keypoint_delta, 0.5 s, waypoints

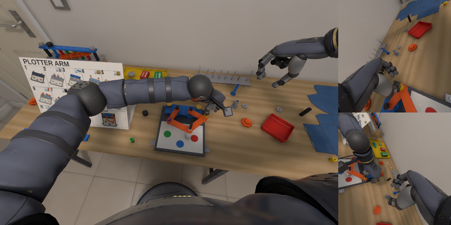R 300 283 314, 1 100 0, -54 0 84, 30, tips 16 24 124, 24 69 126, 7 70 125, -10 40 66, -22 39 59. L 181 486 337, 0 100 0, -80 0 -61, 26, tips 14 -28 123, 24 -69 126, 6 -68 125, -10 -40 66, -21 -39 59. Base. Camera 1392, 0 83 56, 100 0 0

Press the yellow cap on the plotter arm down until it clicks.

R501501502502500496497500504t500500500m500500500r500500500l500500500 L499503501495501496506500504t502507503i500500500m500500500r500500500l501500500 B500500500
